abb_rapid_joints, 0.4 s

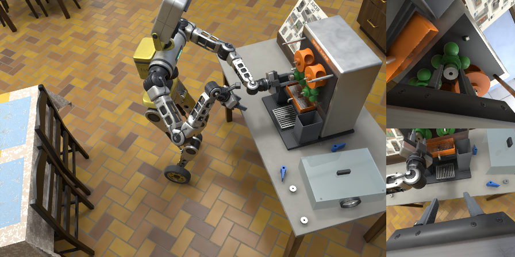R joints 46 42 -14 118 66 -100 9, 480 -214 337, 54 36 -76, 56 -83 0, 60. L joints 70 -7 -82 48 -23 -82 -140, 692 46 285, 88 47 1, -27 49 83, 36. Torso joints 407. Base. Camera 669 -1230 1538, -25 55 -80, 96 26 -12
T_ROB_R: MoveAbsJ [46.4,41.6,-14.1,118.4,65.6,-100.3,8.8], vmax, fine, tool0;
T_ROB_R: g_MoveTo 60.1;
T_ROB_L: MoveAbsJ [69.6,-6.7,-81.6,47.5,-23.5,-82.3,-139.8], vmax, fine, tool0;
T_ROB_L: g_MoveTo 35.7;
Set_torso [407.1];
Set_base [0.0,0.0,0.0];

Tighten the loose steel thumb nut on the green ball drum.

T_ROB_L: MoveAbsJ [68.3,-7.0,-78.5,47.6,-26.2,-81.7,-126.3], vmax, fine, tool0;
T_ROB_L: g_MoveTo 42.4;
